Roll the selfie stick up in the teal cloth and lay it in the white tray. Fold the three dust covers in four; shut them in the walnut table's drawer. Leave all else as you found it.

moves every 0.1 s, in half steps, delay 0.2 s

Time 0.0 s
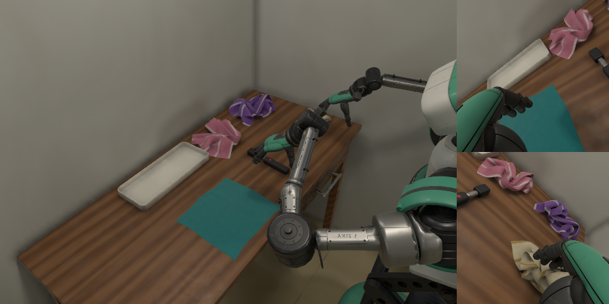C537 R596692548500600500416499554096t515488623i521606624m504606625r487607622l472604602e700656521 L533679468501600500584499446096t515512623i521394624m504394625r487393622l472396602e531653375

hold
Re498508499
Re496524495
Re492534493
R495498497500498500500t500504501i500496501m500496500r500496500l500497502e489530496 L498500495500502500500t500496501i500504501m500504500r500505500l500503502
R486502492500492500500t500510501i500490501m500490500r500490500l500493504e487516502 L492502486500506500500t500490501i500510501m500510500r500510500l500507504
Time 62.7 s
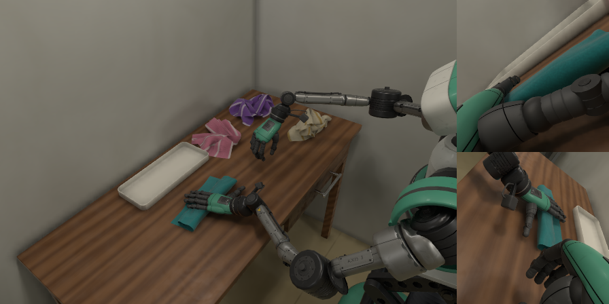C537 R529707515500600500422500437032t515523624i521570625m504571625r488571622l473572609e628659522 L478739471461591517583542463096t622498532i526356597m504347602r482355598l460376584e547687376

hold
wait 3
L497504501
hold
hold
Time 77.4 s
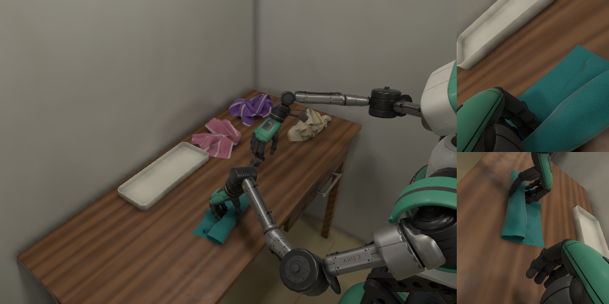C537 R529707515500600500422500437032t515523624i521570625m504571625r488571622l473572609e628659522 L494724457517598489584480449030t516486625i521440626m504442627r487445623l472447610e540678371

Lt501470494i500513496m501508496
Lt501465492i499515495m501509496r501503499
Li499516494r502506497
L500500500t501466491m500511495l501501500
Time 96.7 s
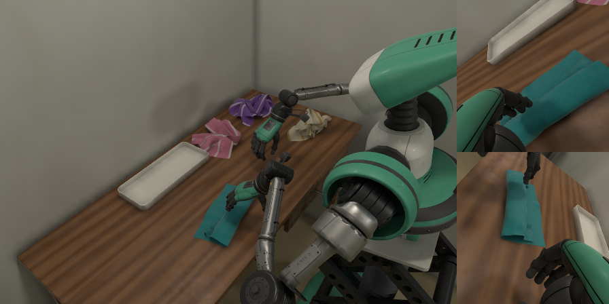C537 R530707515500600500422500438032t515523624i521570625m504571625r488571622l473572609e628658551 L511709448506600497590493456096t515512623i521394624m504394626r487393622l472397603e517677356

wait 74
R490500490 L500502500
R477500476500498500500 L500504500
R463502463500496500500 L498504499
R455504454500496500500 L498504499
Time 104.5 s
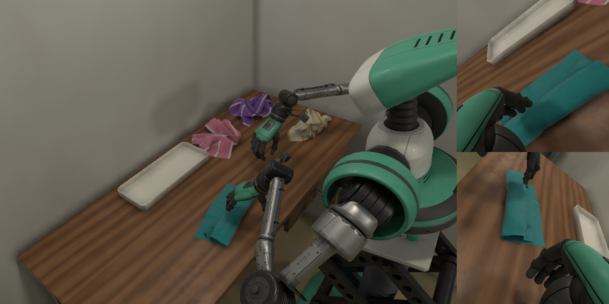C537 R529707514500600500422500438032t515523624i521570625m504571625r488571622l473572609e627659551 L511709448506600497590493456096t515512623i521394624m504394626r487393622l472397603e517677356

R449504448500494500500 L500504500
R445502446502494501500 L500506500
R445502446502496501500 L499506502
R446504445500496500500e435504473 L500508500
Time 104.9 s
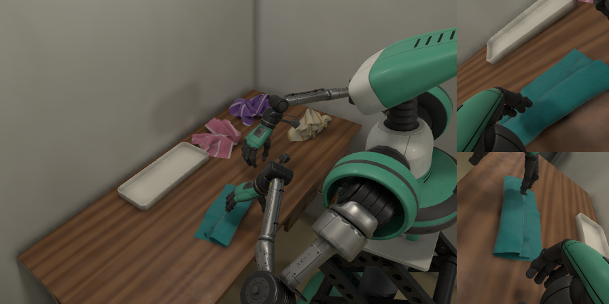C537 R518708503501600500425500434032t515523624i521570625m504571625r488571622l473572609e611662547 L511710448506600497590493456096t515512623i521394624m504394626r487393622l472397603e518678356

R446504445499494502500e436502471 L500508500500498500500
R446502445499494502500e438502467 L498508499
R446504445502496501500 L497508501
R445502446502496501500 L497508501
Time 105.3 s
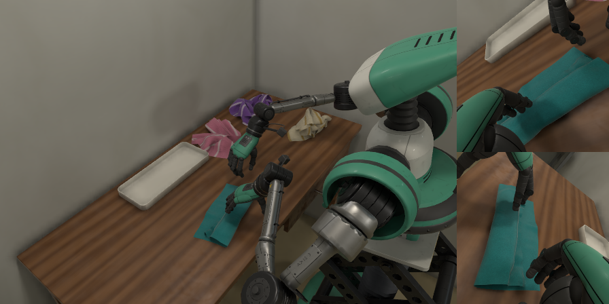C537 R507709493501600500427500432032t515523624i521570625m504571625r488571622l473572609e600663542 L511712449506600497590493457096t515512623i521394624m504394626r487393622l472397603e518678356

R445504446499494502500 L500508500
R447504447499494502500 L500508500
R452504450 L499506502
R458508456501496503500 L499506502
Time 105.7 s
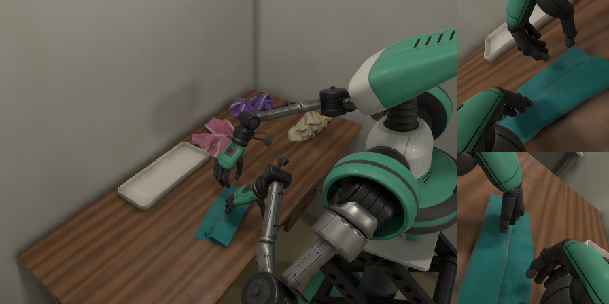C537 R495710481501600500429501429032t515523624i521570625m504571625r488571622l473572609e587664533 L510714449506600497590493457096t515512623i521394624m504394626r487393622l472397603e518679355

R469512466 L500506500
R478518474500498500500 L500506500
R486520480500498500500 L500504500
R489522482 L500504500500498500500
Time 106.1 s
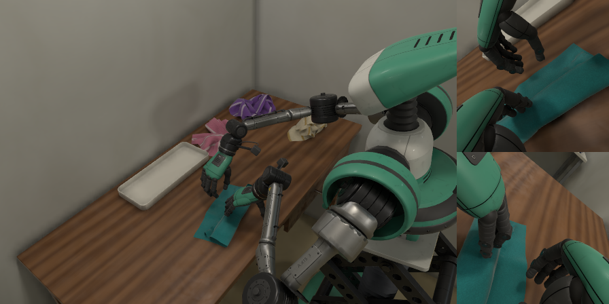C537 R486712472500600500432500427032t515523624i521570625m504571625r488571622l473572609e577664523 L510715449506600497590493457096t515512623i521394624m504394626r487393622l472397603e519679355

R491522483499498502500 L500504500
R491524483 L500502500
R490522485500498500500
R492522486 L500502500
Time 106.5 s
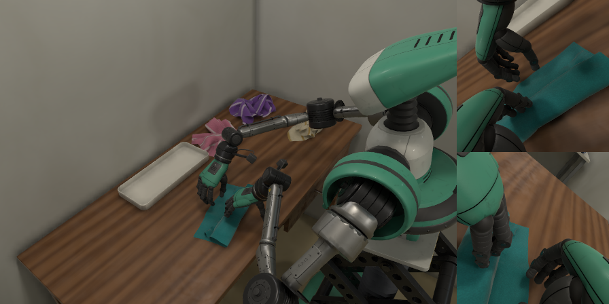C537 R483717468500600500433500426032t515523624i521570625m504571625r488571622l473572609e575666518 L510716449506600497590493458096t515512623i521394624m504394626r487393622l472397603e519679355

R492518486502498501500
R494514490 L500500500
R497508494
R497504496
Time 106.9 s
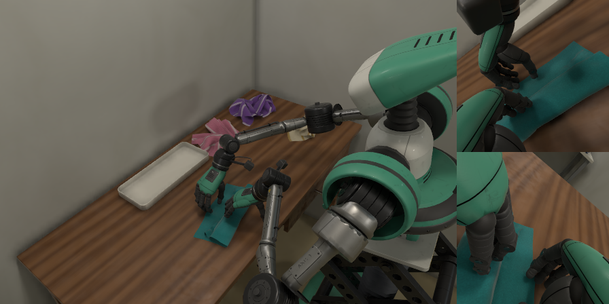C537 R481721464500600500434500425032t515523624i521570625m504571625r488571622l473572609e573667513 L510717449506600497590493458096t515512623i521394624m504394626r487393622l472397603e519679355

R498502499
hold
hold
hold
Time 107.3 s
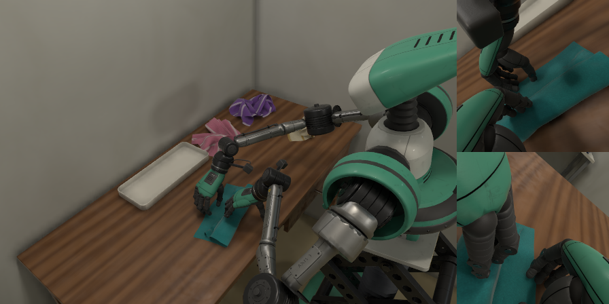C537 R480723463500600500434500425032t515523624i521570625m504571625r488571622l473572609e572668512 L510717449506600497590493458096t515512623i521394624m504394626r487393622l472397603e519679355

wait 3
L500502500
hold
L500502500
L500504500
hold
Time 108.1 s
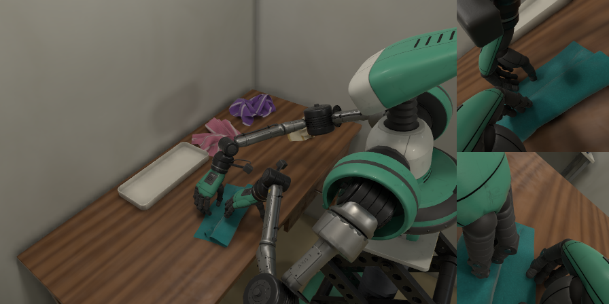C537 R480723464500600500434500425032t515523624i521570625m504571625r488571622l473572609e572668512 L510717449506600497590493458096t515512623i521394624m504394626r487393622l472397603e519679355

L503504499
hold
hold
L500502500
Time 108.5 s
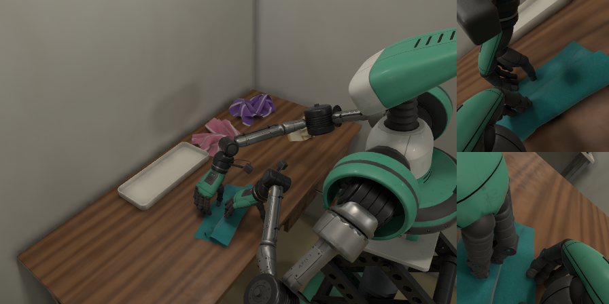C537 R480723464500600500434500425032t515523624i521570625m504571625r488571622l473572609e572668512 L510718449506600497590494458096t515512623i521394624m504393625r487393622l472397603e519679355

hold
hold
hold
L500504500
hold
Lm499501500
hold
hold
hold
Lm500501501
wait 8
R503500499e500494504 Lm500501501
R506500497
R506500497
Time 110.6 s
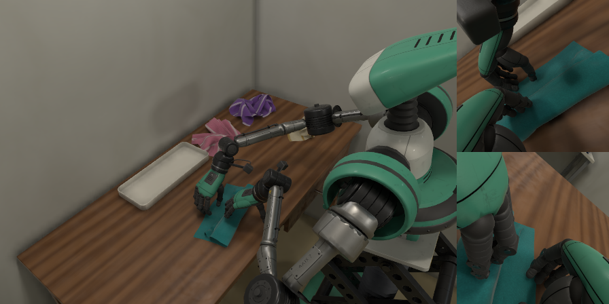C537 R480723463500600500434500425032t515523624i521570625m504571625r488571622l473572609e572668512 L510718449505600497590494457096t515512623i521394624m504394625r487393622l472397603e520680355

R504502497
hold
R501500498
L500502500
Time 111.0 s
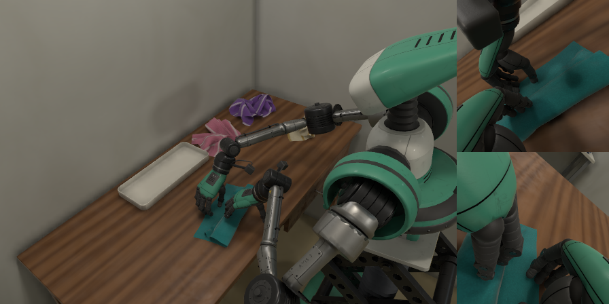C537 R481723463500600500434500425032t515523624i521570625m504571625r488571622l473572609e573667513 L510718449505600497590494458096t515512623i521394624m504394626r487393622l472397603e520679355

Lm500501500
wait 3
R500500500
R500506500 L501504498
R500510500
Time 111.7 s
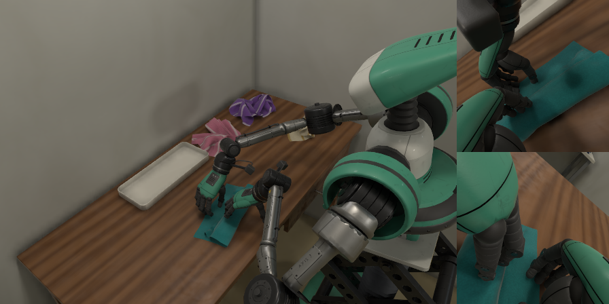C537 R481723463500600500434500425032t515523624i521570625m504571625r488571622l473572609e573667513 L510718449505600497590494458096t515512623i521394624m504394625r487393622l472397603e520679355

R500510500
R500512500 L500502500
R502514501
L500504500
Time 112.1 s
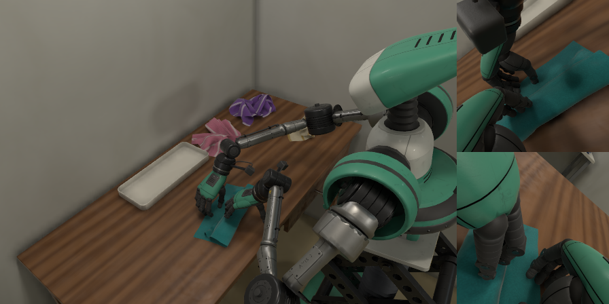C537 R481724463500600500434500425032t515523624i521570625m504570625r488571622l473572609e573668513 L510718449505600497590494457096t515512623i521394624m504393625r487393622l472397603e520679355

hold
R499512502m499501501
R496512503i500502501
R494512506
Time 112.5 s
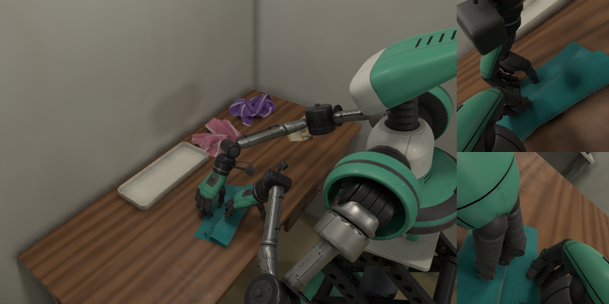C537 R481724463499600500434500425032t515523624i521569625m504570625r488571622l473572609e573668513 L510718449505600497590494458096t515512623i521394624m504393625r487393622l472397603e520679355

R492512507m500502501 Lm500502501
R491512508i500503501m500503501
R491512508t499501500
R491512508i500504501 Lm500503501
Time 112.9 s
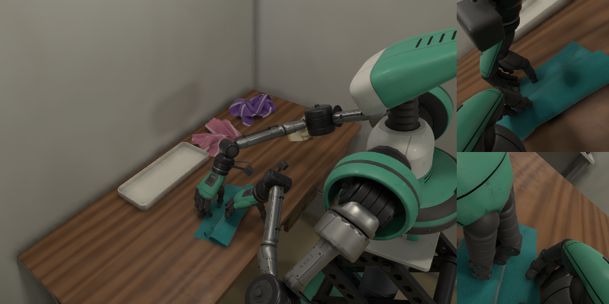C537 R480724463500600500434500425031t516523624i521569625m504569625r488571622l473572609e572668512 L510718449505600497590494458096t515512623i521394624m504393625r487393622l472397603e520679355

R491512508t498502500
R490512510m500503501
R488514509 Lm500504501
R488512509i500504500
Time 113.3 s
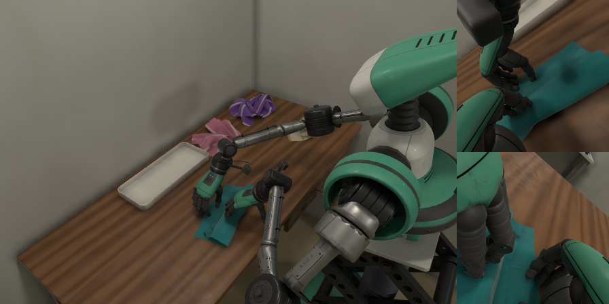C537 R478724464500600499434499425031t516524625i521569626m504570625r488571622l473572609e571667510 L510718449505600497590494458096t515512623i521394624m504393625r487393622l472397603e520679355

R491512508
R490512510t498500499i500504500
R490512510i499503500
R490512510 Lm500503500
